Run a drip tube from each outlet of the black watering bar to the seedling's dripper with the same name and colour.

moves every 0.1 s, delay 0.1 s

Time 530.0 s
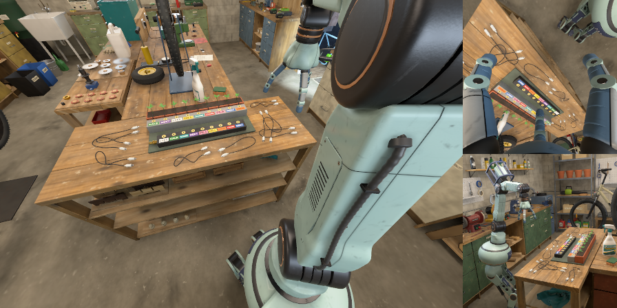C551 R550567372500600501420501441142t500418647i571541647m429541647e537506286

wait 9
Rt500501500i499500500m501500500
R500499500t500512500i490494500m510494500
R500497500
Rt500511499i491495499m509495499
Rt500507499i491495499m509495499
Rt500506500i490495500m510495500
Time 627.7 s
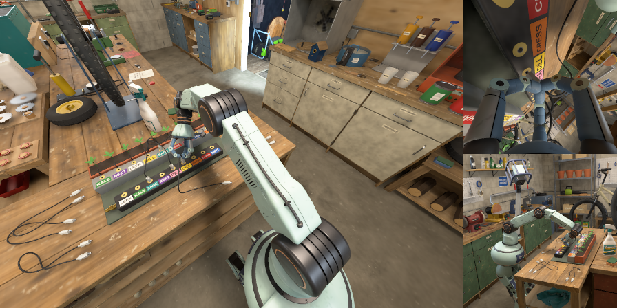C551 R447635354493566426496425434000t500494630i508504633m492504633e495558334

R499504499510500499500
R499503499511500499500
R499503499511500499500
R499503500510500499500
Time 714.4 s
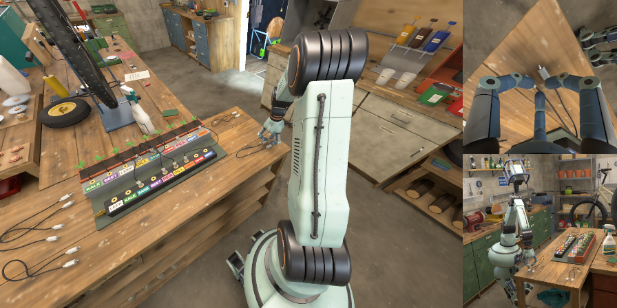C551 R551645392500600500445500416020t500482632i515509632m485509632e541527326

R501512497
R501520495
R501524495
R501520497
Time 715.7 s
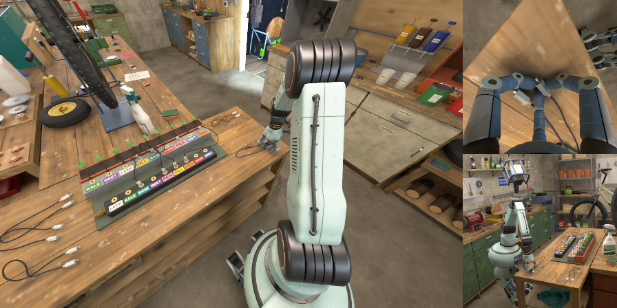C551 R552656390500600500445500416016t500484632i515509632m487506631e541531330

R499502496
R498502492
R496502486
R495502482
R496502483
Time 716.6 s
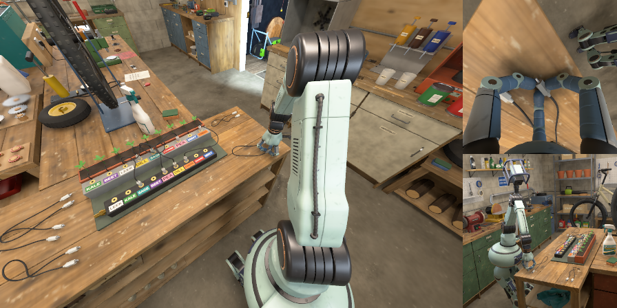C551 R550656383500600501445500416015t500484632i515509632m487505631e540527326

Rt500502499i497498498m502500499
Rt500499500i499500500m501500500
Rt500498500i502501500m498501500
Rt500497500i503501500m497502500
R500501499
hold
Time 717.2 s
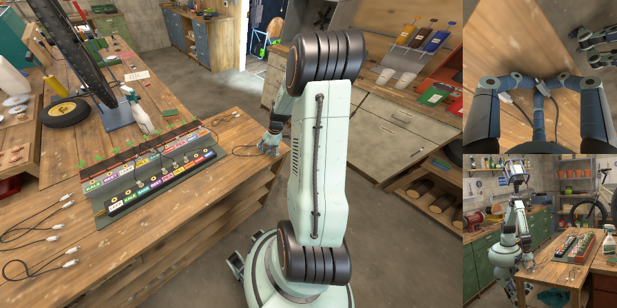C551 R550656382500600500445500416019t500482631i516510631m485506630e540527326

Ri501501501
Rt500499501
R500497500
R500490500i501501501
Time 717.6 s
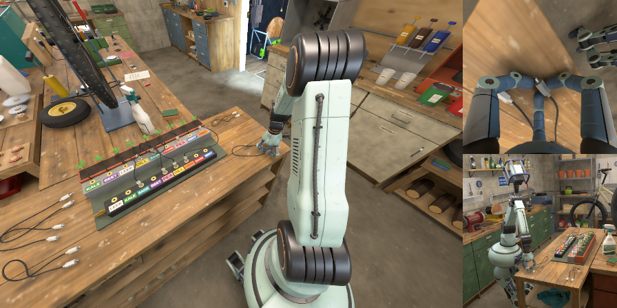C551 R550655382500600500445500416022t500480632i517510632m484507631e540527326

R500481500500501498500m499501500
R500473500501503494500m499502501
R498474500503506490500
R496480501504508486500t500499500m499502501
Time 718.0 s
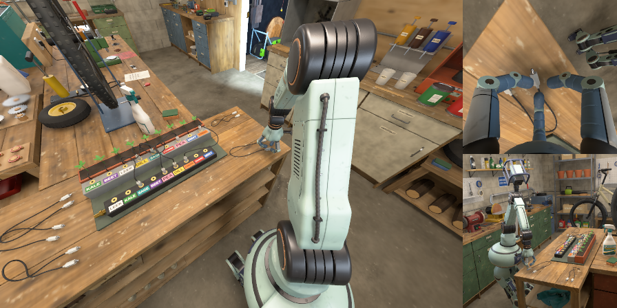C551 R550647382506600502443505418023t500480632i518511632m483508631e539523322

R495487504506510484500i500499500m499502501
R493490508508510484500
R491492510511509485500
R490494512513508486500
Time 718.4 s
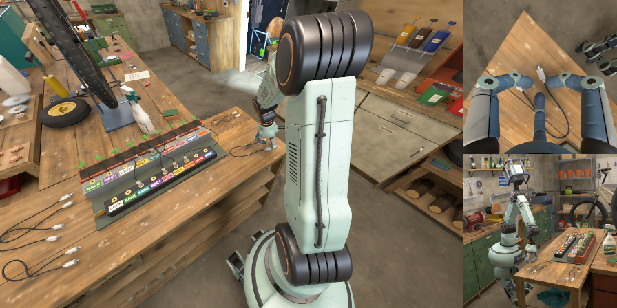C551 R548641385528595509436526428025t500479632i518510632m483510632e533520317

R488496514515507488500
R487498516517507491500
R488502515517506493500
R490505513515505495500
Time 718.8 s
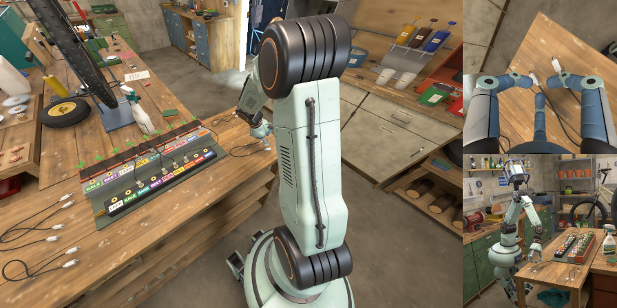C551 R543639391544586526435551444025t500479632i518510632m483510632e526521317

R492508510512503497500
R495511505
R498509502
R500504501
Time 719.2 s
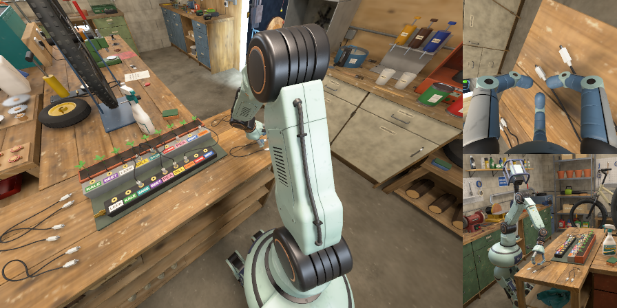C551 R540643395549580535435560453025t500479632i518510632m483510632e522525320

hold
hold
R503502503500503500500
R506505506500506500500
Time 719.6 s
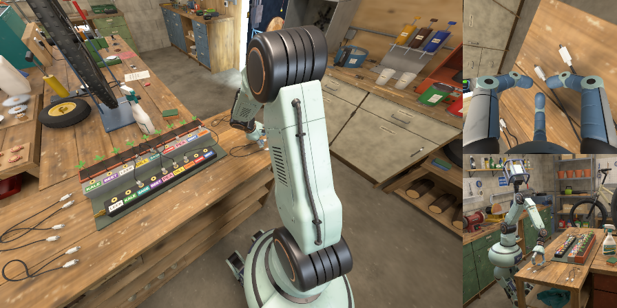C551 R540644395549580535435560454025t500479632i518510632m483510632e522525320

R510509510500511501500
R511513512500515501500
R507517508499514501500
R502519504499511500500
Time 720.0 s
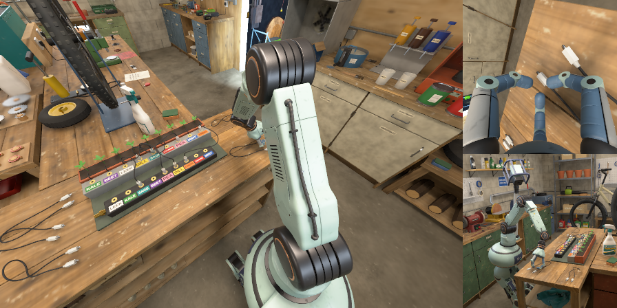C551 R544648399553581525427559466025t500479632i518510632m483510632e522530326

R499516501500506500500
R498511500t500505500i496498500m504498500
R499505499
R500504499t500505500i496499500
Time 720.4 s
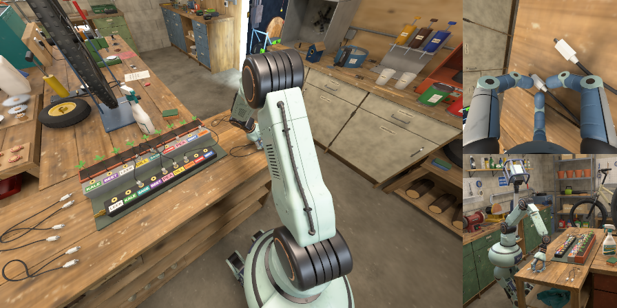C551 R544654400555581521424559472021t500482632i517508632m483508632e521536332

R501504500t500504500i496499500m504499500
R501505500t500499500i496499500m504499500
R501506500i496499501m504499501
Ri496499501m504499501
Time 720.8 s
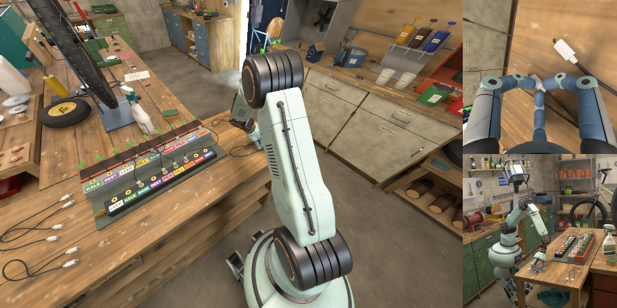C551 R544654400555581521424559472013t500483632i513505632m488505632e521536332

R501503500t500499501i498501501m504499501
R501499501t500502499i496501498m503501498
R502490501t500504498i495500496m505500496
R501480500t500505498i494498496m505499496
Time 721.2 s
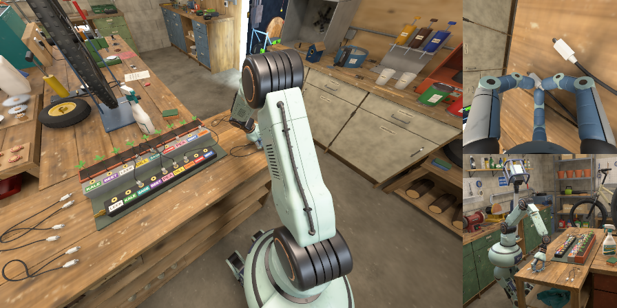C551 R544654399555581521424559471010t500483632i510505632m490505632e521536332

R500472499m505498497
R500469499t500503499i495497497
R500475500t500503499i494497497m506497497
R500483500t500503499i493497496m507497496
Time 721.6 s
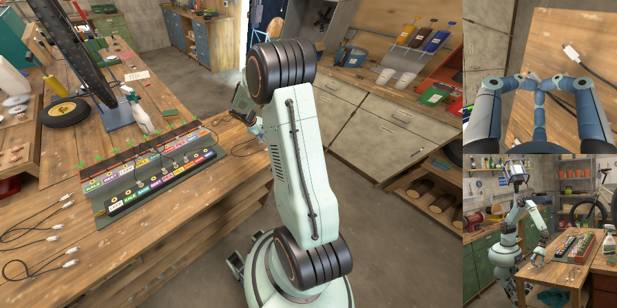C551 R544642399555581521424559471006t500487630i509504631m491504631e522530326

R500491500t500503499i492497495m508496495
R500497500500501500500t500504499i491496494m509496494
Ri490496493m510496493
Rt500503499i489496493m511496493
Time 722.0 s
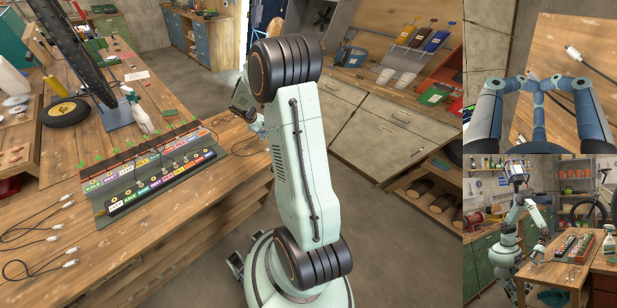C551 R544638399555581521424559472002t500490629i509502631m491503632e523528324

Rt500503499i488496493
R500498500t500504499i487496492m513495492
R500492500t500505498i486495491m514495491
R499482499499500501500t500506497i485495489m515494489
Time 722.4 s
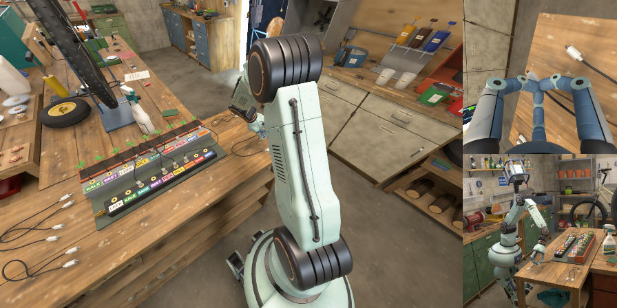C551 R544638399555581521424559472001t500491630i509502632m491502632e523528324

R496469497496499502500i484494488m516494488
R494461495491499503500t500507496m517493487
R490460492484498506500t500508495i483493486
R485463489480495511500m517493486
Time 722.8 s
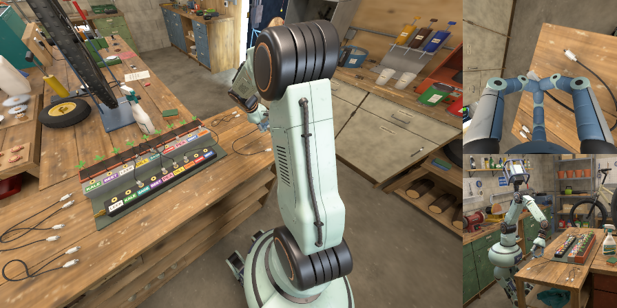C551 R541622397551586511422551463001t500492630i509502633m492502633e525522318

R482468486478493515500
R481474483478491516500
R479480483479489518500
R478485483481489519500
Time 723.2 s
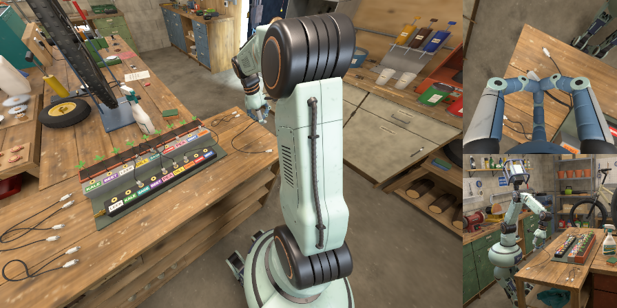C551 R534611390533594490420522444001t500492630i509502633m492502633e527521316

R478490482482488519500
R478494481483488520500
R478496481484488520500
R479497482484488520500
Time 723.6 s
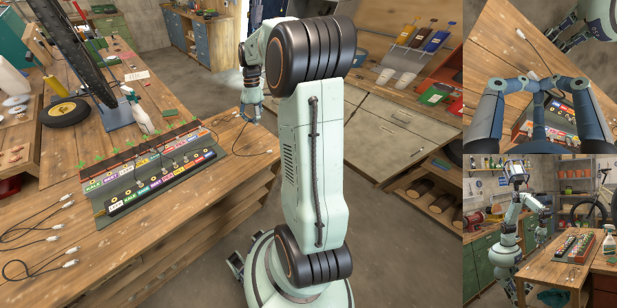C551 R523607382509595470431484430001t500492630i509502633m492502633e529522318

R479500482485488520500
R479502482486488520500
R478501482486489521500
R475501481487489520500
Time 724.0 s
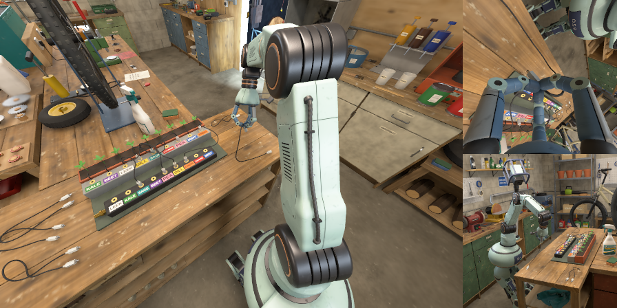C551 R513606373489586450454451426001t500492630i509502633m492502633e530525322

R470501478489489517500
R464501476491491512500
R458501477495495506500
R456500481
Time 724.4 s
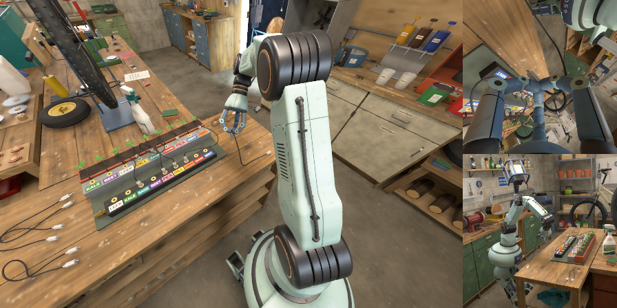C551 R499606363480574436478433429001t500492630i509502633m492502633e527527324

R456499488
R454500496
R453501504
R455504510
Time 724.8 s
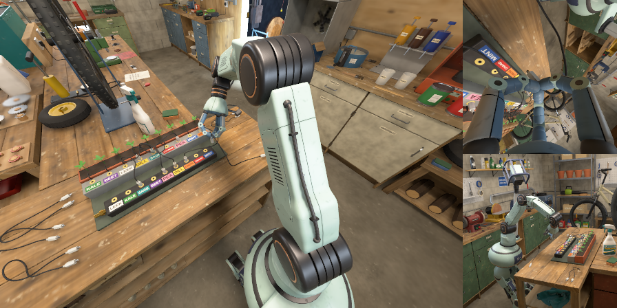C551 R479606359481574435478433429001t500492630i509502633m492502633e519528323

R459512513
R466520513
R475528510
R483533507
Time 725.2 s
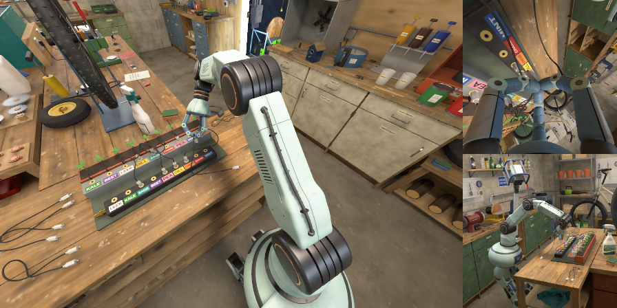C551 R462612365481574435478432430001t500492630i509502633m492502633e510538329

R490532504
R496527502
R499518501
R500510500
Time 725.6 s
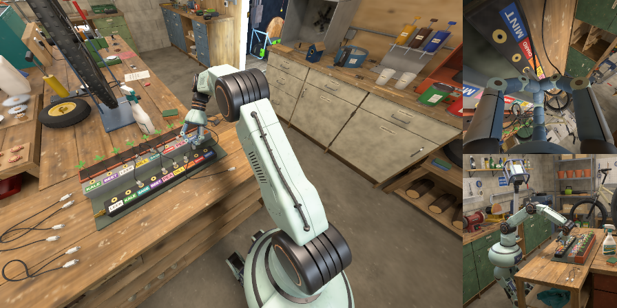C551 R458625366480574435478432430001t500492630i509502633m492502633e506546334

hold
hold
hold
R500505500
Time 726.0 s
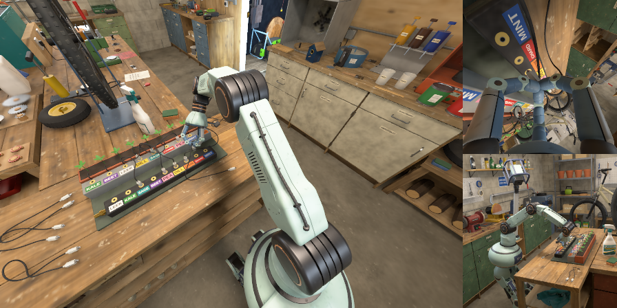C551 R458627366480574436478432430001t500492630i509502633m492502633e506547334

R500511500
R500515500499500501500
R500516500498500501500
R500513501
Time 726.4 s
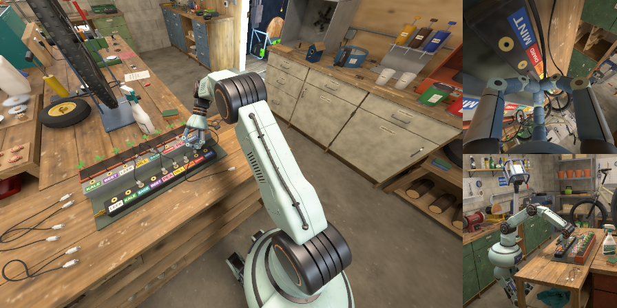C551 R458632366479573435479432430001t500492630i509502633m492502633e506549335

R500510500
R500507500
R500504500
R500503500
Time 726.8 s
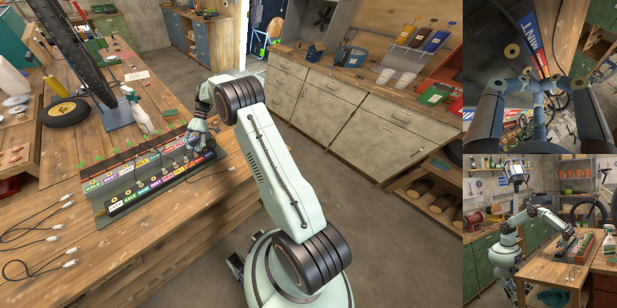C551 R458635366479572434479431431001t500492630i509502633m492502633e505552337

hold
hold
R500504500
R500507500
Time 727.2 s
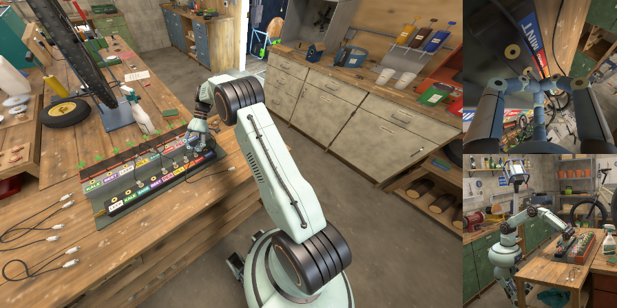C551 R458635366479572434479431431001t500492630i509502633m492503633e505552337

R500510500
R500513500
R500515500
R499517500500500500500
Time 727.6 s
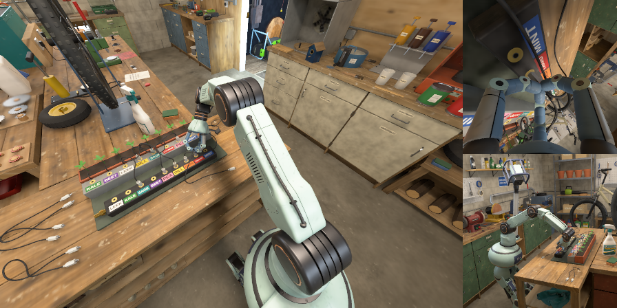C551 R458638367479572434479431431001t500494629i508505632m492505633e505553338

R499517499
R499519499
hold
R499516498
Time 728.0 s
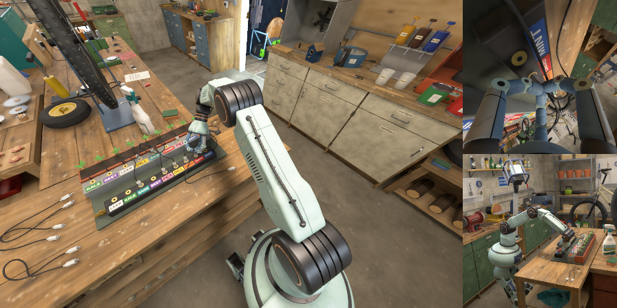C551 R458639367478572435479431431002t500497627i509508631m491508631e504554339

R499508498
R499500498
R499496498
R499494499
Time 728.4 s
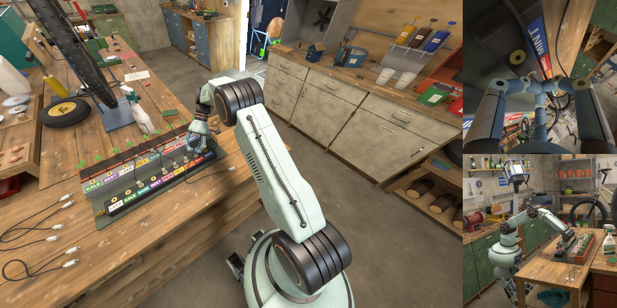C551 R459638366479573435479431431000t500494629i508505632m492505633e505553337

hold
hold
R500498500
hold
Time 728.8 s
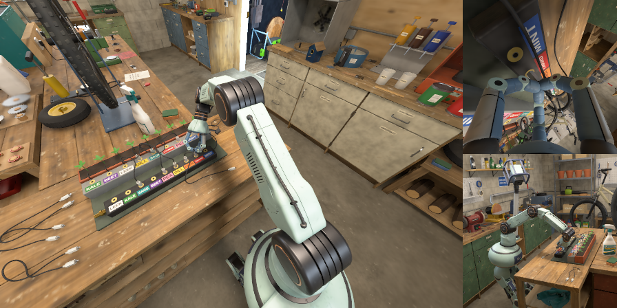C551 R458637366479572434479431431000t500492630i508502633m492502633e505552337

hold
R500500500
R500501500
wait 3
Ri483493486
R500500500t500503497i489496490m511496490
R500499500t500494501i500503496m500503496
R500497501t500488503i508508499m491508499
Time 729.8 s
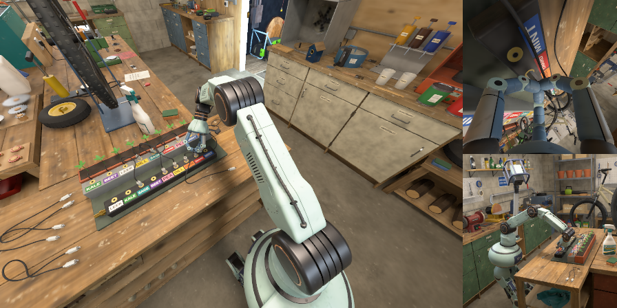C551 R458637366479572434479431431001t500492630i508502633m492502633e505552337

R502491505t500488503i510509500m490509500
R504484511i510508502m490507502
R505477515i505503501m495503501
R505472517m499500500
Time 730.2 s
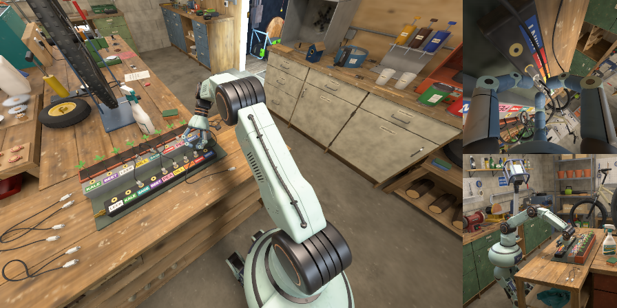C551 R459632369479573435479431431025t500480632i518511632m483510632e506552337

R505466516503499500500i500499500
R505462513506498500500
R505459504513496498500
R506459496519493494500
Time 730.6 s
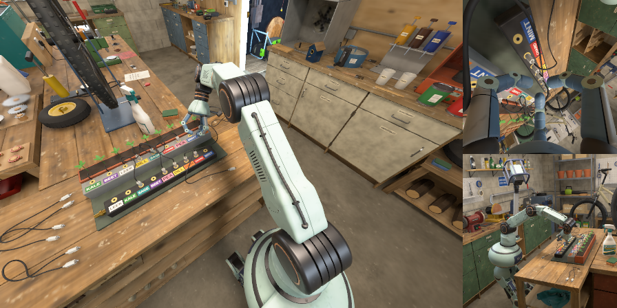C551 R462615375482579442480439423025t500479632i518510632m482510632e508546334

R513464486521490491500
R521471479520488489500
R531481474517487488500
R536490470513487487500
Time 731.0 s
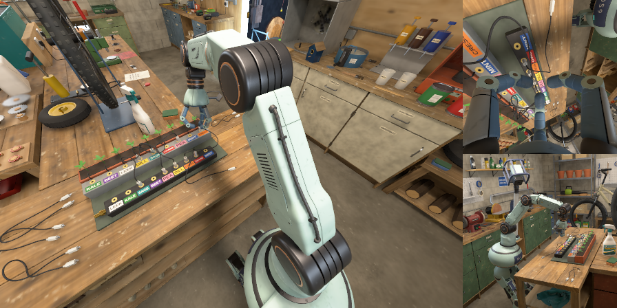C551 R471602368502594466488467406025t500479632i518510632m482510632e512525315

R536499469512485486500
R534507471511482486500
R529515476509479486500
R523522480507478486500
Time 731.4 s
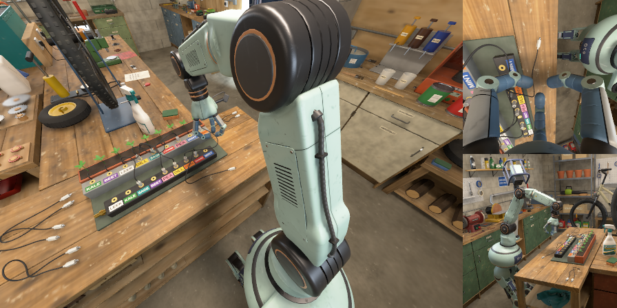C551 R485604358524596484504482402025t500479632i518510632m482510632e516516302

R516529485505477487500
R511534490503477487500
R506538493501477488500
R503541496499477489500
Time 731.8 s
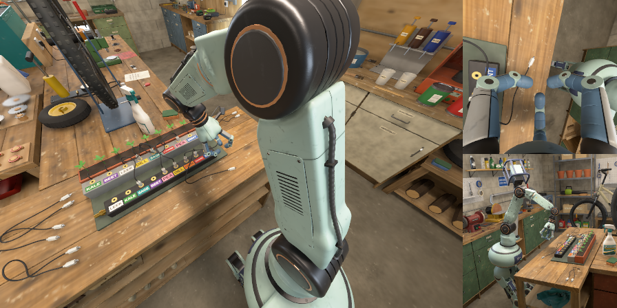C551 R493619352547588504539484409025t500479632i518510632m482510632e513515297

R501541498498478490500
R500541499498480491500
R499538500497484492500
R499533500497490494500
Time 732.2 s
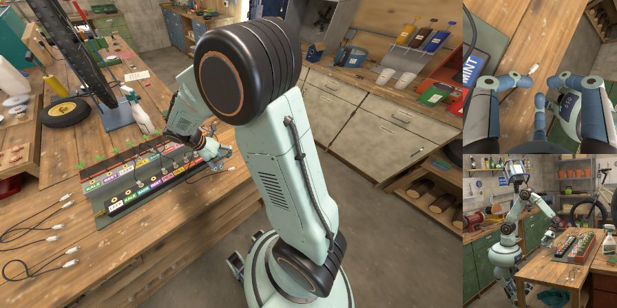C551 R493634352555582516559475423025t500479632i518510632m482510632e506519301

R500525500498495497500
R501515500499499499500
R501507500
R500502500
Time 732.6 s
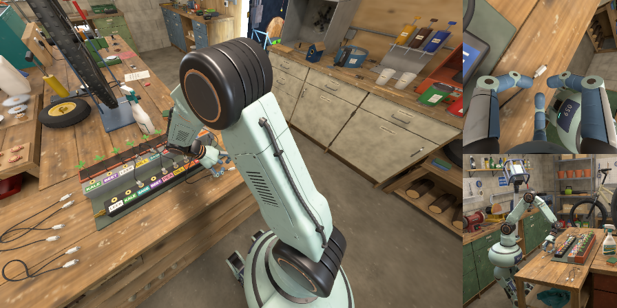C551 R493644352558580517563470428025t500479632i518510632m482510632e499526306

hold
hold
R504502501
R510505502500499500500
R516509504500499501500
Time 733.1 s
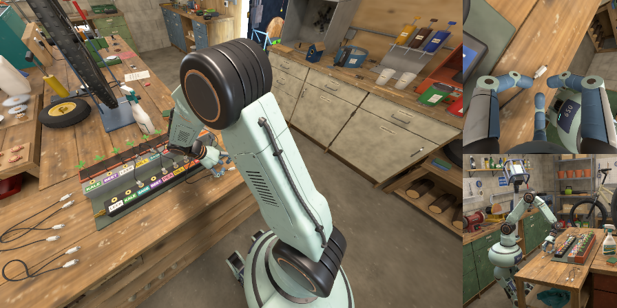C551 R495645352558580517563470428025t500479632i518510632m482510632e499526306

R519512506500498502500
R514516504
R505519501500499501500
R499515500
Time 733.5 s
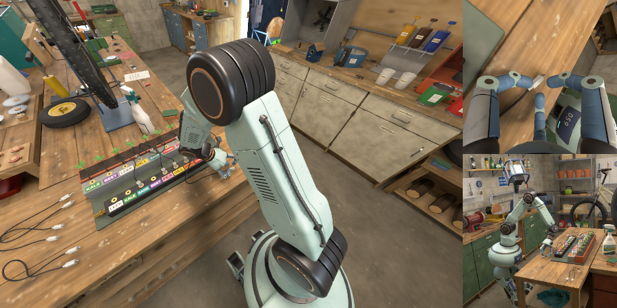C551 R501651354556581518565471430025t500479632i518510632m482510632e500527309

R498510500t500505500i496498500m504498500
R499505500
R500504499i496498500m504498500
R501504499t500504500i496498500m504497500
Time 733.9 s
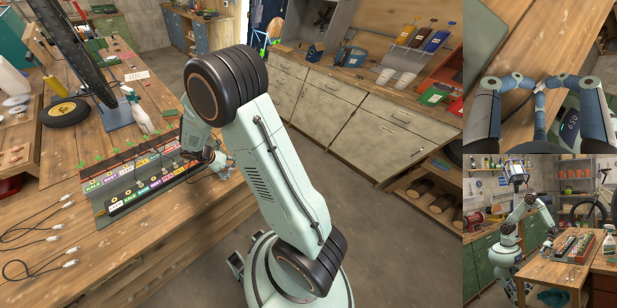C551 R500654354555581518565472430018t500483632i515509632m486509632e499529310

R501505500i496498500
R501505500t500504500i496498500m503497500
Rt500504501i499500500m499499501
R502502500t500501501i499500500
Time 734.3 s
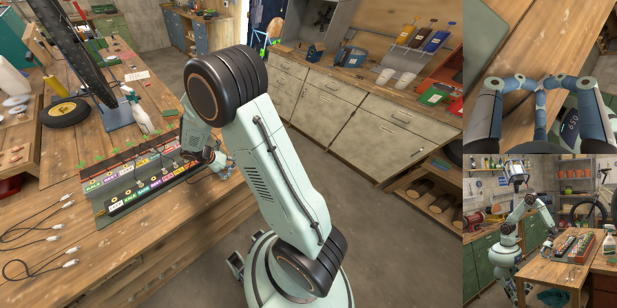C551 R500654354555582518565472430012t500487632i513507633m489508632e499529311

R502498500t500502498i494497497m504496497
R502490499
R500480499t500504497i494497497m506496496
R500472500m506496496
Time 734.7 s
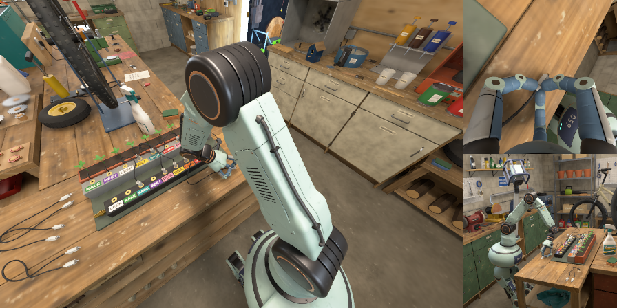C551 R500650353555581518565471430008t500487632i510506631m490507632e501526308

R500469500t500505497i497498498m507496496
R500475500i496497497m507495495
R500484500t500506496i495497497m508495494
R500492500i495496497
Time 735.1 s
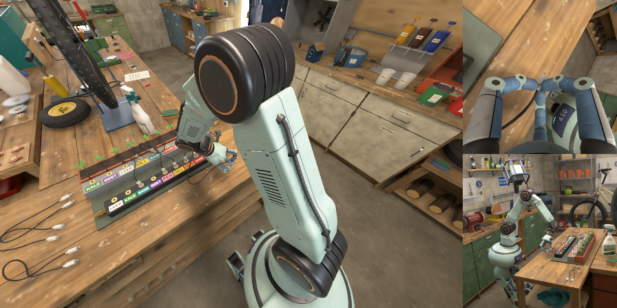C551 R500640354555581518565472430008t500488632i509506631m490507632e505521304

Rt500507495i494496497m509494493
Rt500508494i494496496m510494492
Ri493495495m510493492
hold
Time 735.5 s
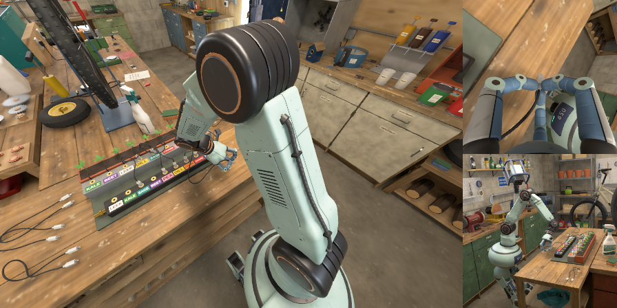C551 R500638353555581518565471430007t500488632i510505632m490507632e506521303

hold
hold
hold
R500492500
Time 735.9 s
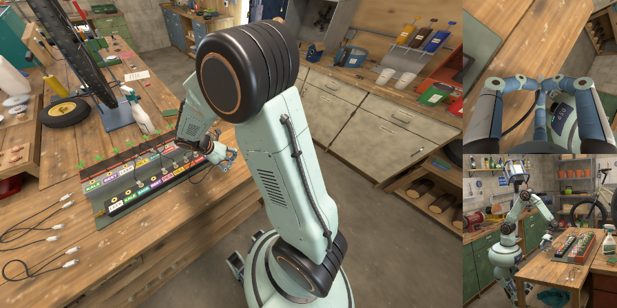C551 R500638353555581518565471430007t500488632i510505632m490507632e506521303

R499484500502502502500
R498475500508509505500
R497470500513516508500
R496472501514520510500
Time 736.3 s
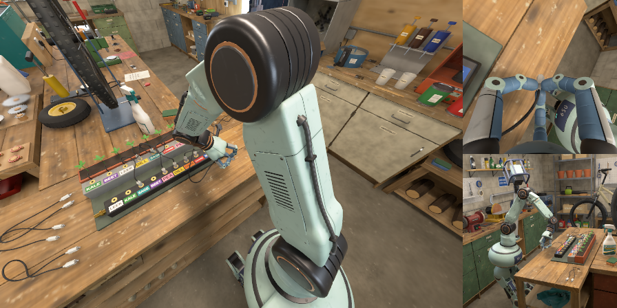C551 R499629354552583520557484420007t500488632i510505632m490507632e511516298

R495477502514523510500
R495481502514524509500
R494484502514524508500t500509493m511492491
R493485502513524508500t500510492i491494493m512491489
